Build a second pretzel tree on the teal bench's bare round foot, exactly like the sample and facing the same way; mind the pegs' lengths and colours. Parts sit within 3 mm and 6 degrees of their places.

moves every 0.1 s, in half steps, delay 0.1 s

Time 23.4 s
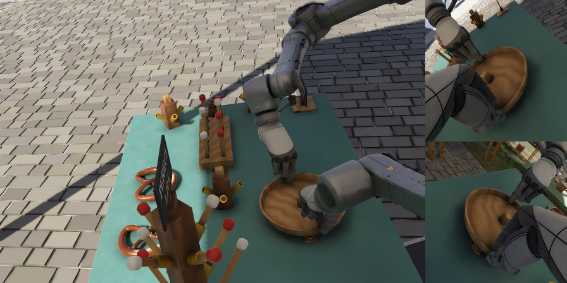C533 R525680478500600500526499403000t517543634i518562636m507549568r489546560e561613574 L539680429500600500526500403000t517458634i518439636m507451568r489453560e592601336

Ri500499500 Lt500501499i500500499
Rt500497500i500501499 Lt500503499i500499499
Rt499493500i499505499m500499503r500499503 Lt499507500i499495499m500501503r500502503
Rt499490500i499510498m500499505r500499506 Lt498510501i498491499m500501505r500503507
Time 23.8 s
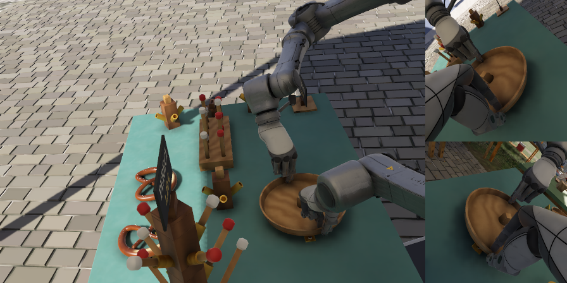C533 R525680478500600500526500403000t517541634i517563636m507549568r489546560e561612574 L539680429500600500526500403000t517460633i517437636m507451568r489453560e592601337

Rt499492500i499510499m500499508r500499507 Li498491499m500501508r500503507
Ri499505500m500500505r500499506 L503498501i499495500m500501506r500501506
Rt500498501i500500501m500501504r500499505 Li500500501m500499504r500500504
Ri500497501m500500502r500499504 Lt500501500m500500502r500500503
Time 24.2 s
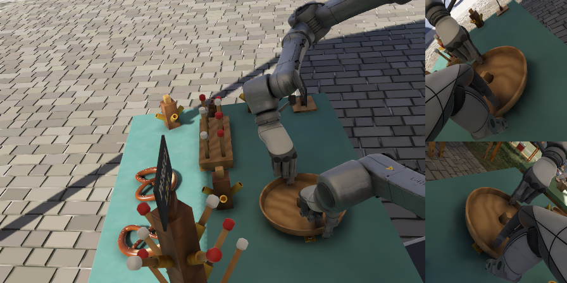C533 R525681478500600500526500403013t516532634i516573635m507547575r489544568e561613575 L539680429500600500526500403012t515469634i516428635m507453576r489456568e592601337

Rm500500502 Lm500500502r500500502
R502496499m500500502 L502496499m500500502
R502482499m500500502 L502482499m500500502
R499464498t500498500i500501500m499500502 L502466499m500500502
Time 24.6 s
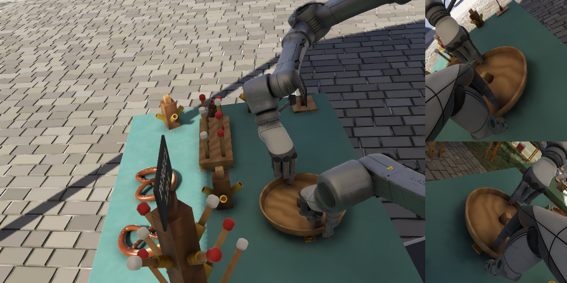C533 R525680478500600500526500403012t515531635i516571636m507548578r489544571e561612575 L539680429500600500526500403012t515469634i516429636m507453578r489456571e592601337

R485446496500502496500t499495500i500504500 L502446490503498501500
R468436493500504491500t499492500i500508500m500500502 L501434479504496500500
R440434487502508486500t499490500i500510500 L497422462506494499500e514438464
R417438481502512481500t498490499i499511500 L494416447510492497500e522428458
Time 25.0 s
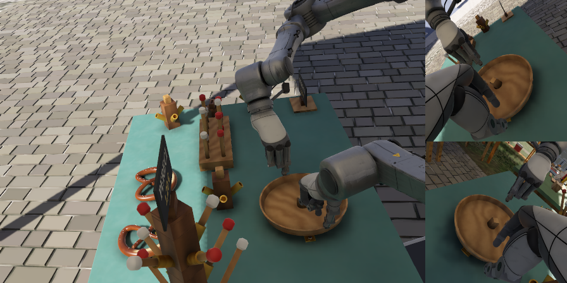C533 R521669477504600500524499403021t514525635i517577636m507547580r489544571e557608574 L538668426499600502528502404012t515469634i516429636m507453580r489456571e593596333

R404444478502514477500t498489499i499511500 L493416436513490498500
R402448477504514476500i500508500 L494416434513490498500
R402452477505514478500 L495418431513490498500
R404458478505514478500 L493418432513490498500
